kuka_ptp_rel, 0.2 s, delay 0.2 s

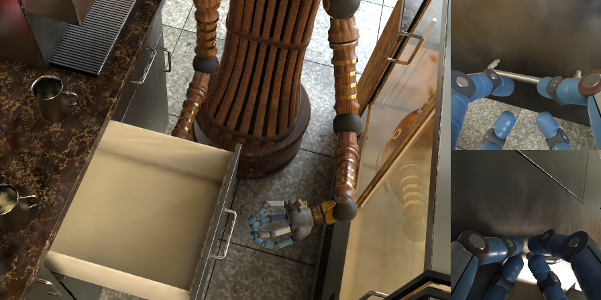R joints -56 4 57 88 -58 -41 11, 767 -370 523, 75 -54 -39, 65 48 59, 14, tips 0 -17 179, 17 0 178, 0 17 179, -17 0 178. L joints 33 39 -31 79 87 -73 67, 864 158 840, 41 -88 -24, -64 -46 61, 44, tips 0 32 179, 32 0 179, 0 -32 179, -32 0 179. Torso joints 142. Camera 1448 121 2325, -49 -8 -87, -26 96 6

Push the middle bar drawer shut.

R: PTP_REL {A1 0.27, A2 0.04, A3 0.09, A4 -0.03, A5 0.20, A6 0.30, A7 -0.31}
R: GRIP(14.5)
L: GRIP(43.6)
